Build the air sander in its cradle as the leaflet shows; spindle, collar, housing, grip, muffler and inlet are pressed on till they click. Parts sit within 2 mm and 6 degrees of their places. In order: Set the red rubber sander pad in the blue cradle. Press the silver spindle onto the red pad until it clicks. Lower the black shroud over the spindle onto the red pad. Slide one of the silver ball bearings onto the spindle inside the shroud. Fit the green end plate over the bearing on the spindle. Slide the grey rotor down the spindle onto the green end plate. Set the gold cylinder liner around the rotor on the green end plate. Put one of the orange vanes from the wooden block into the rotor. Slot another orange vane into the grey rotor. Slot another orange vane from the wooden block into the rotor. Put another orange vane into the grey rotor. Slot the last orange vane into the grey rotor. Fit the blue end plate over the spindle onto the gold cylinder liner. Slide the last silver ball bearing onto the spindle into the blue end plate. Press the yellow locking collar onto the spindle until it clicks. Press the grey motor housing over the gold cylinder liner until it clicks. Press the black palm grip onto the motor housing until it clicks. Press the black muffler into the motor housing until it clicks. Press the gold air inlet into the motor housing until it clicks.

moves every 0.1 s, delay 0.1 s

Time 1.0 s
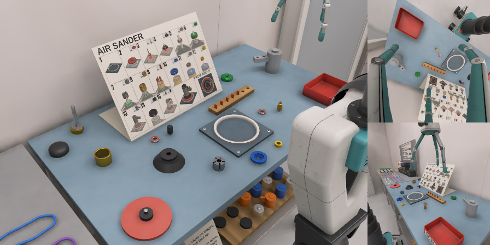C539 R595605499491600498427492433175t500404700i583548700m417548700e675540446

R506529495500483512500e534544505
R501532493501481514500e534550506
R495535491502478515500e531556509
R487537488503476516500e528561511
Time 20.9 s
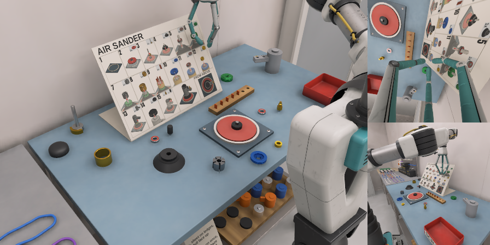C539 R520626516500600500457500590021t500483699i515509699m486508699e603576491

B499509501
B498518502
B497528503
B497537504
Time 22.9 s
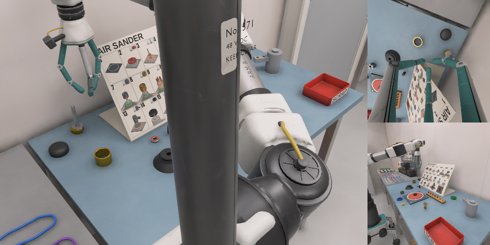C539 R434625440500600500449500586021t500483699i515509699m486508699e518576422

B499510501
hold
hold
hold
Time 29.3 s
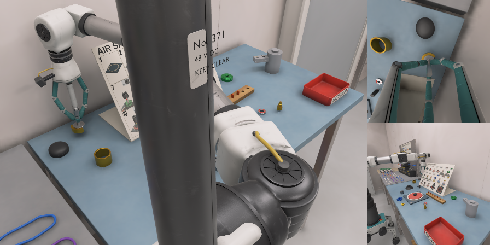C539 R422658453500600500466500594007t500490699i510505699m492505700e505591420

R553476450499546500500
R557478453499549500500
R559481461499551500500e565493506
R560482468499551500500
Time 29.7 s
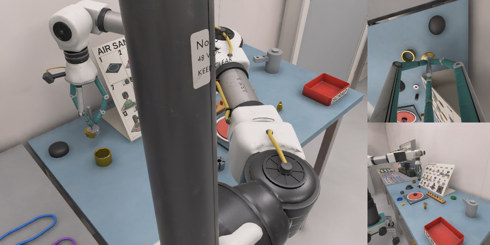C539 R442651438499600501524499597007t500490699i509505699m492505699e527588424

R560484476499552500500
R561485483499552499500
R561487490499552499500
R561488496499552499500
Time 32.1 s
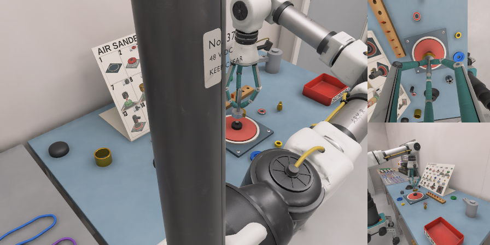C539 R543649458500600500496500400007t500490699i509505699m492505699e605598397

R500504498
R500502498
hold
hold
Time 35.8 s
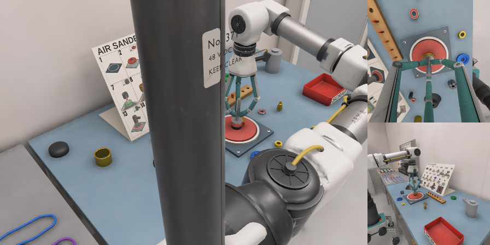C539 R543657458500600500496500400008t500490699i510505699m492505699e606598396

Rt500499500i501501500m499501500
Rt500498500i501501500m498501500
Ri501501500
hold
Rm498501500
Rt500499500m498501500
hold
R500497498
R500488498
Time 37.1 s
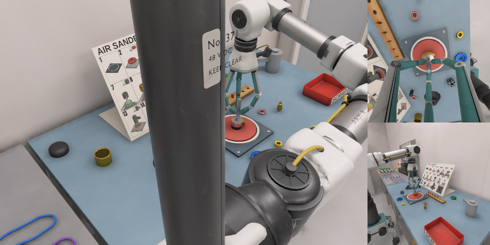C539 R543650458500600500496500400016t500485700i512507699m488507700e605597397

R497461496t500498500i502502501m498501500
R486471489t500492500i507504501m493504500
R474480480t500487500i512507501m488507500
R459489470500501500500t500484500i515508500m485508500
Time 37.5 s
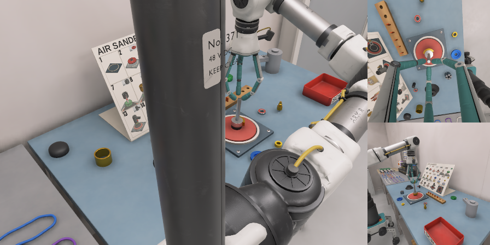C539 R541639456500600500496500400025t500480700i516509700m484510700e602596399

R448494463t500486500i513508500m487507500
R441499459
R439502457
R438505456
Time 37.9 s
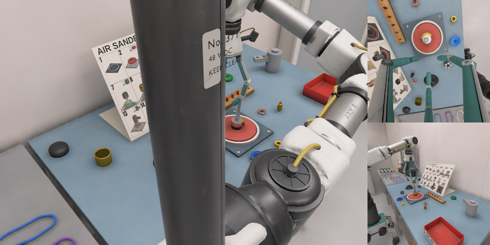C539 R525637445500600501495501400058t500464700i531518700m469518700e596595404

R438506455
R438507455
R438507455
R438507456499501501500
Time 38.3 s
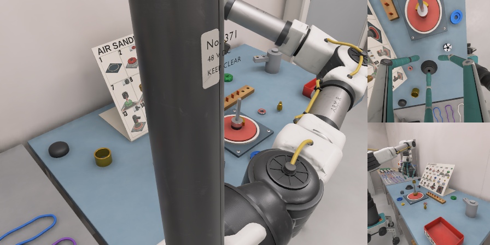C539 R505639431500600501495501400059t500464700i531518700m469518700e585594412

R439508456e460478520
R439509456e457475518
R439508456e452475517
R439509455e447484517
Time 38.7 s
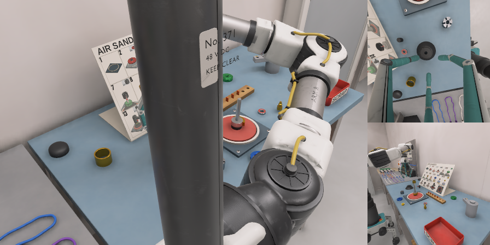C539 R486642417500600500494501400059t500464700i531518700m469518700e570587418

R439510456
R439511456
R439511456500501500500
R438510456
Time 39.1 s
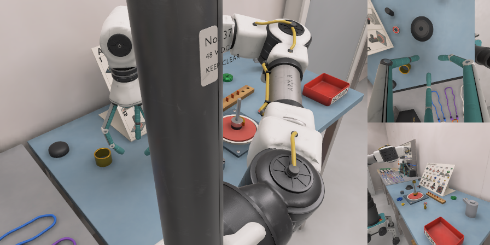C539 R464646402501600500494500400059t500464700i531518700m469518700e549584423

R438510456e433496504
R439511456e431497499
R439511456e431498495
R439511456500501501500e431501491
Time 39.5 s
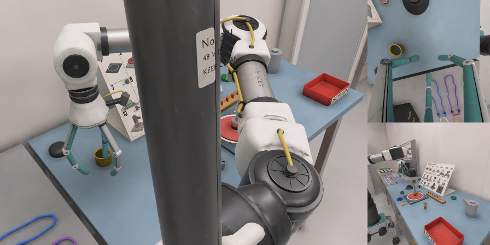C539 R445650388501600500493501400059t500464700i531518700m469518700e525582423

R439512456e432502487
R439512456e433504483
R441512457e437503480
R448510462
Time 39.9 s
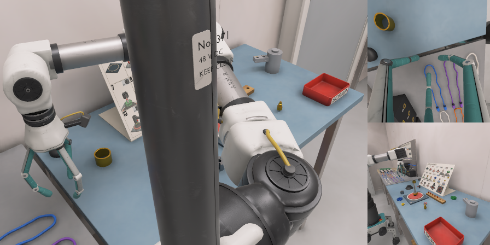C539 R425654375501600500492500400059t500464700i531518700m469518700e502583417

R458508469
R473505480
hold
hold
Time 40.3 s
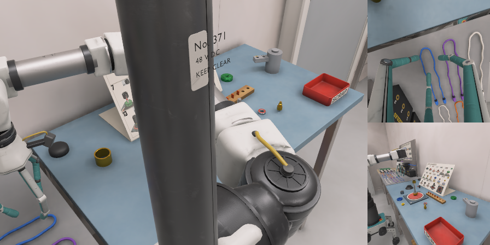C539 R415656367501600500492501400059t500464700i531518700m469518700e491583412

R499499498
hold
hold
B500498500
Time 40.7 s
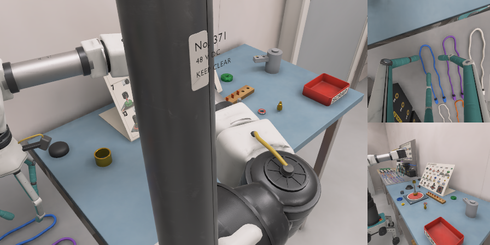C539 R414656367500600500492500400059t500464700i531518700m469518700e490583412

B499491500
B499481500
B498470500
B498461500
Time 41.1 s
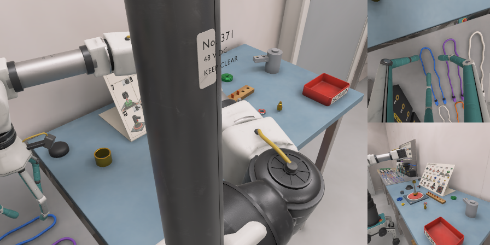C539 R421657371501600501492501400059t500464700i531518700m469518700e497583417

B497453500
B497446500
B496440500
B496436499
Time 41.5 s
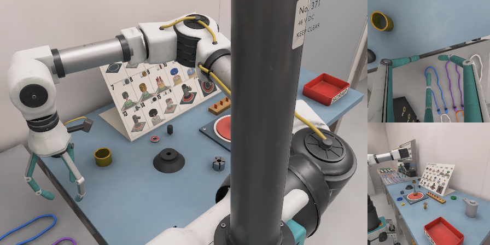C539 R438656385500600500492500400059t500464700i531518700m469518700e516583431

B496434499
B496432500
B496432500
B496434500
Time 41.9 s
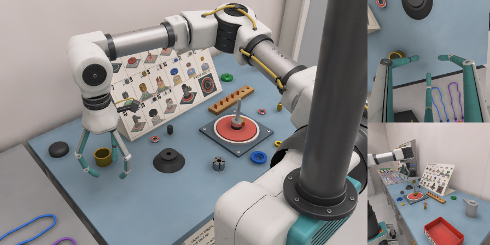C539 R465656405500600500492500400059t500464700i531518700m469518700e538583448

B496438499
B496443499
R499499497500500500500 B496449500
B497456500
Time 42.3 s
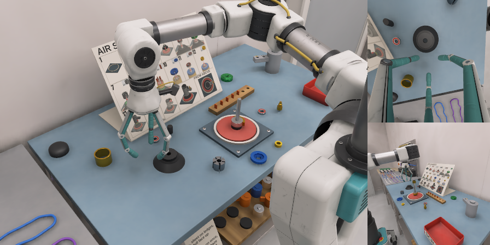C539 R482656419500600500492500400059t500464700i531518700m469518700e558583463

B498465500
B499474500
B499484500
hold
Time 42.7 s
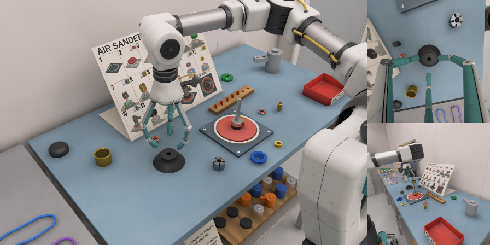C539 R492656426500600500492500400059t500464700i531518700m469518700e567583470

R498499497
hold
hold
hold
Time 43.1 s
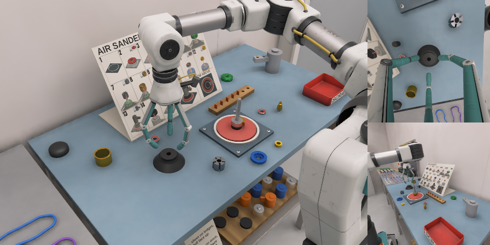C539 R491656425500600500492500400059t500464700i531518700m469518700e567583470

R502499500 B500500500
R500498498
R497498496500499500500
R495503495
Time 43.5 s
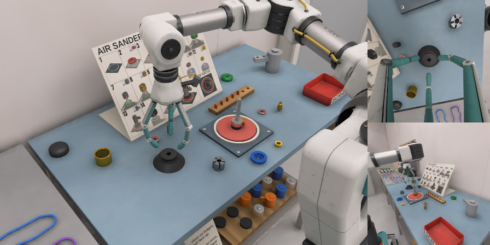C539 R491656425500600500492500400059t500464700i531518700m469518700e567583470

R496510495
R497513496
R498513497
R499509498
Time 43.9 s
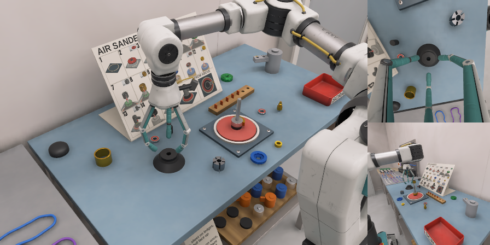C539 R490660424500600500493500400059t500464700i531518700m469518700e566585470

R500507498
R500504499
hold
R500501499
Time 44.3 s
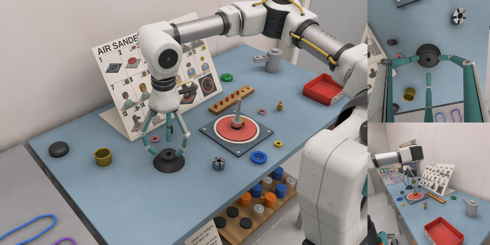C539 R490662424500600500493500400059t500464700i531518700m469518700e565586470

hold
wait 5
R501499499
hold
hold
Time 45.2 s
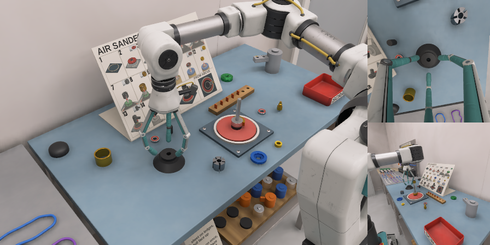C539 R490662424500600500493500400059t500464700i531518700m469518700e566586470

hold
hold
R501503499
R502506500
R502509501
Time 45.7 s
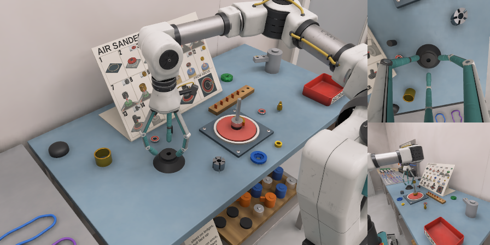C539 R490663424500600500493500400059t500464700i531518700m469518700e566587470

R502510501t500504500i497498500m503498500
R501511500t500506500i495497500m505497500
R501511499
R500508499t500506500i495497500m505497500
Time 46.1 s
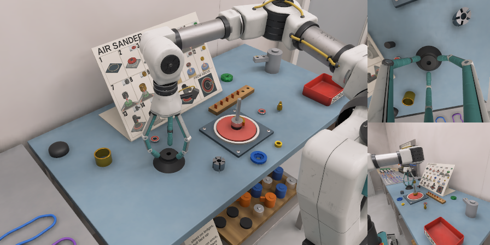C539 R491666425500600500493500400050t500469700i527516700m473515700e566589471

Rt500506500i495497500m505497500
Rt500506500i495497500m505497500
Rt500502499i497498499m502499499
Rt500506498i492495497m508496498
Rt500508497i490494496m510494496
Ri490494497m510494497
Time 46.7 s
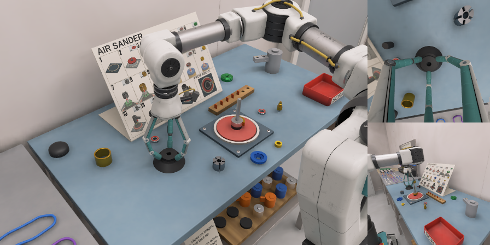C539 R491668425500600500493500400042t500473699i524514699m476514699e566589471

hold
R500497499
R501489499
R503477501
R512462506
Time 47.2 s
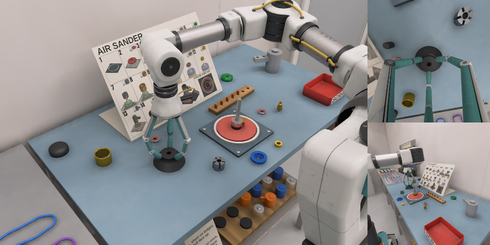C539 R491664425500600500493500400042t500473699i524514699m476514699e567588471

R522451512
R534446519
R542447523
R548451527
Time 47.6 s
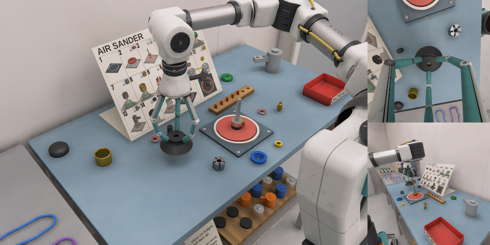C539 R502648432499600500493500400042t500473699i524514699m476514699e577581475

R552456530
R555460532
R557464533
R559468533e567493507
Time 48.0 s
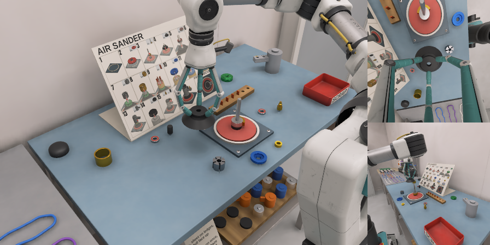C539 R519635443499600500493500400042t500473699i524514699m476514699e596577479

R560473534
R559480533
R555488531
R543500524
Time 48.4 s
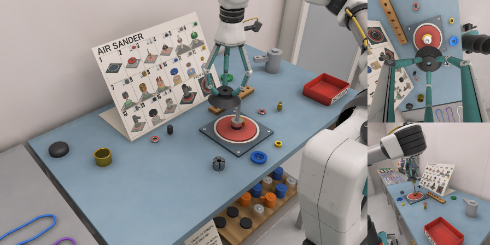C539 R535630453499600500493500400042t500473699i524514699m476514699e617576481

R530510517
R516516508
R507516503
R502512500
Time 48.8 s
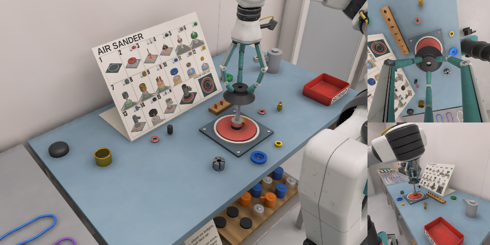C539 R543634457500600500493500400042t500473699i524514699m476514699e626580481

R500508499
R500505498
R500503498
hold
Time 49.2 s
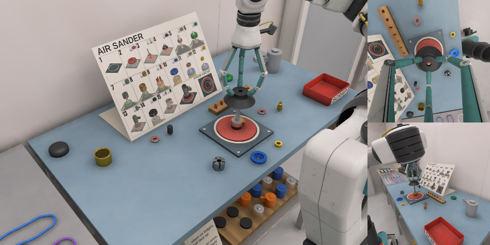C539 R543637457500600500493500400042t500473699i524514699m476514699e626581481

hold
hold
R500503499
R500508499
R500511499
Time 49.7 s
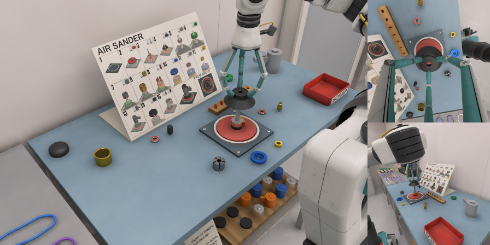C539 R543638458500600500493500400042t500473699i524514699m476514699e626582481

R500513499
R500516499
R500521498
R501527498
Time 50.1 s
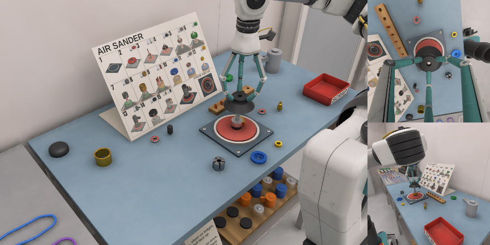C539 R543642458500600500493500400042t500473699i524514699m476514699e627584481

R500531499e507512501
R500533499e507513501
R500531499e504511500
R500527498
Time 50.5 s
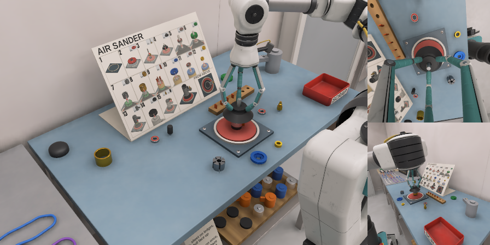C539 R543652458500600500493500400042t500473699i524514699m476514699e628588482

R500521498
R500515498t500507499i490495498
R500510499
hold
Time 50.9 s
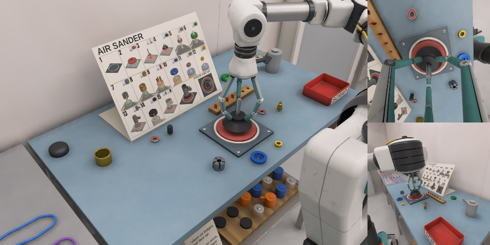C539 R543659458500600500493500400042t500473699i524514700m476514699e628590482

hold
R500500498
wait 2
Rt500503499i495497499m505497499
Rt500501500i500501500m500501500
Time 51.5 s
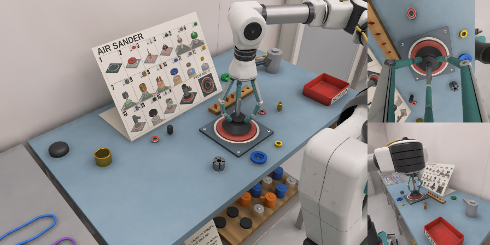C539 R543660458500600500493500400046t500472700i525515700m474515699e628590482

Rt500499500i501501500m499501500
Rt500499500i502501500m499501500
Rt500498500i502501500m498501500
Rt500497500i502501500m498501500
Rt500495500i503502500m497502500
Rm498501500
Rt500498500i502501500
Ri501500500
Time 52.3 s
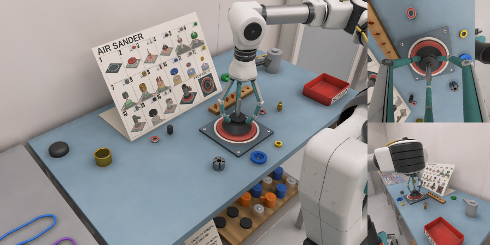C539 R543660458500600500493500400054t500466700i529517700m471517699e628590482

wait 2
R500488499
R500476499
R499462499
R499454498
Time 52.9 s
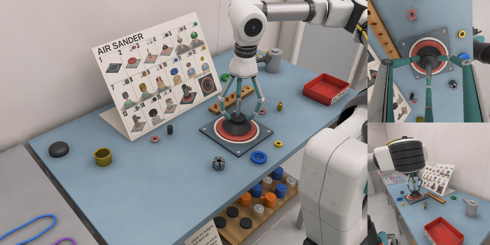C539 R543655458500600500493500400054t500466700i529517700m471517699e628588482

R499451498
R498453498t500503500i497498500m502499500
R489462497t500505500i495497500m504498500
R476473495t500505500e476485501
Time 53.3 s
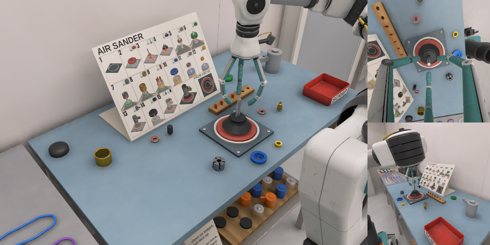C539 R542639458500600500493500400047t500470700i526515700m474515699e626583481

R457486492t500505500i496498500m504498500e457488502
R441497491t500508498i490494497m510494497e444489501
R431506489t500501500i499499500m501499500e434494499
R428514488t500499500m499500500
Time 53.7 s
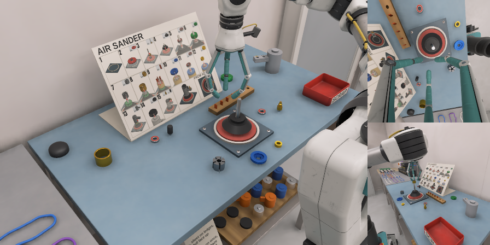C539 R524638455501600500493500400034t500475699i520511699m480512698e609579481

R427520488t500497501m496502502
R428525489
R429529489
R431532489
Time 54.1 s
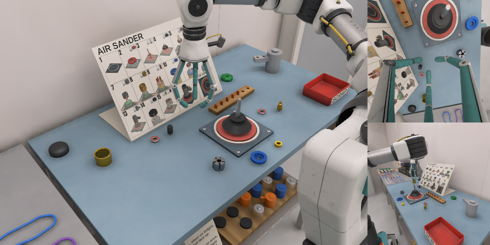C539 R504645452501600500493500400040t500474699i523513700m477513700e587581478

R435537489
R440540490
R453540492
R466537494
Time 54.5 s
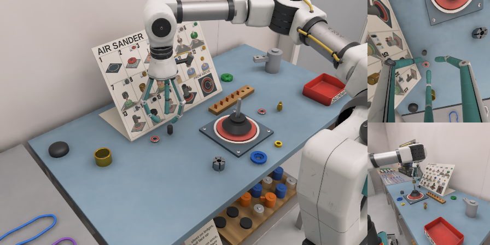C539 R484658449501600500493500400040t500474699i523513700m477513700e569587472

R480529496
R490523497
R496515498
R499510499
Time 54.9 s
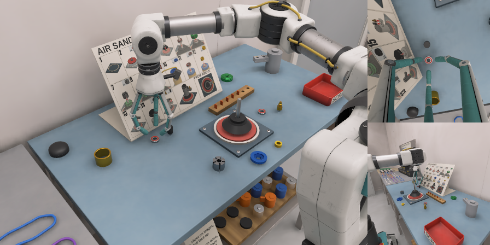C539 R479667448500600500493500400040t500474699i523513700m477513700e565591470

R500506499
R500503499
hold
hold
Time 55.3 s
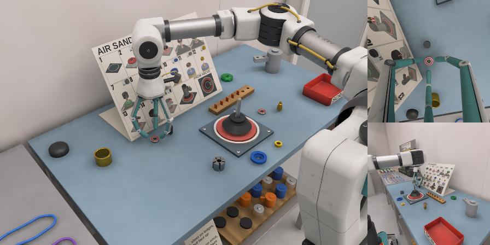C539 R479668448500600500493500400040t500474699i523513700m477513700e565592470

hold
R500506499
R500512499
R500516499
R499514499
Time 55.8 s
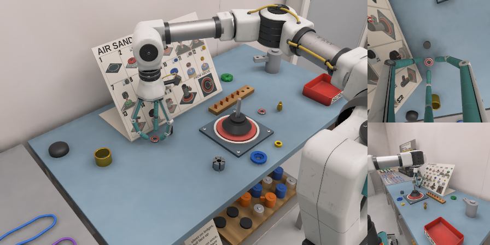C539 R479672448500600500493500400040t500474699i523513700m477513700e565594470

R500510498
hold
R500501498
Rt500503500i497499500m503499500
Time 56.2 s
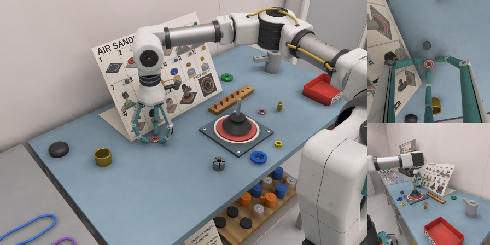C539 R479673448500600500493500400040t500474699i523513700m477513700e565595470

Rt500505500i495498500m505498500
hold
Rt500505500i496497500m505497500
Rt500505500i496497500m504497500
